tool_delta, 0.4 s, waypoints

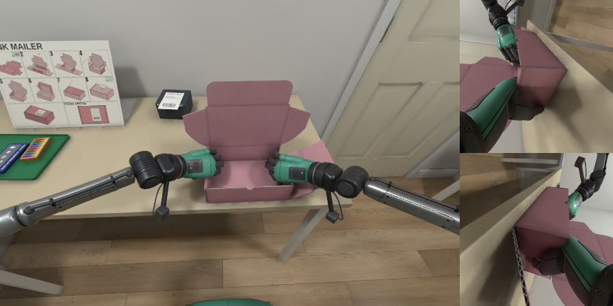R 151 480 382, -8 57 82, -100 0 -9, 0, tips 10 41 124, 21 57 126, 3 54 125, -12 53 121, -28 51 109. L -70 484 372, 0 76 65, -100 5 -5, 10, tips 18 -42 125, 21 -67 124, 5 -66 125, -12 -66 121, -28 -69 109. Base. Head -2 41. Camera 1290, 0 74 67, 100 -1 0

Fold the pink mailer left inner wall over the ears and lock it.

R508500507500499500500t506516495i500489496m501495498r500500500l500499500 L504501501505514494490t501466484i500508498m500507498r500504499l500503500 E499500
